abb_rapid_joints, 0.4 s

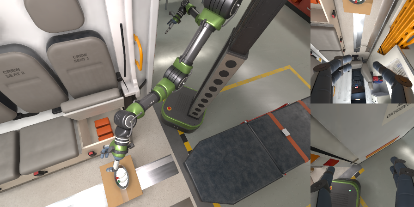R joints 41 -6 94 51 -104 35, 439 -340 845, 51 14 -85, 15 -99 -8, 126, tips 0 -75 146, 12 74 147, -12 74 147. L joints 70 29 72 -39 -52 -89, 292 913 1007, 33 54 -77, -74 66 15, 49, tips 0 34 146, 12 -33 147, -12 -33 147. Torso joints 714. Camera 99 941 1774, 13 -46 -88, -92 -39 7
T_ROB_R: MoveAbsJ [41.1,-6.1,94.0,51.0,-104.2,35.3], vmax, fine, tool0;
T_ROB_R: g_MoveTo 126.1;
T_ROB_R: Set_thumb [0.0,-74.9,145.6];
T_ROB_R: Set_index [11.5,73.6,146.7];
T_ROB_R: Set_middle [-11.5,73.6,146.7];
T_ROB_L: MoveAbsJ [70.2,28.6,71.8,-38.6,-51.9,-89.4], vmax, fine, tool0;
T_ROB_L: g_MoveTo 49.1;
T_ROB_L: Set_thumb [0.0,33.7,145.6];
T_ROB_L: Set_index [11.5,-32.5,146.7];
T_ROB_L: Set_middle [-11.5,-32.5,146.7];
Set_torso [714.5];

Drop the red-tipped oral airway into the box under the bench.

T_ROB_R: MoveAbsJ [41.0,-6.1,93.8,51.0,-104.1,35.2], vmax, fine, tool0;
T_ROB_L: MoveAbsJ [70.2,28.5,71.5,-38.7,-51.6,-89.1], vmax, fine, tool0;
T_ROB_L: g_MoveTo 49.6;
T_ROB_L: Set_thumb [0.0,33.9,145.4];
T_ROB_L: Set_index [11.5,-32.7,146.6];
T_ROB_L: Set_middle [-11.5,-32.7,146.6];
Set_torso [671.6];
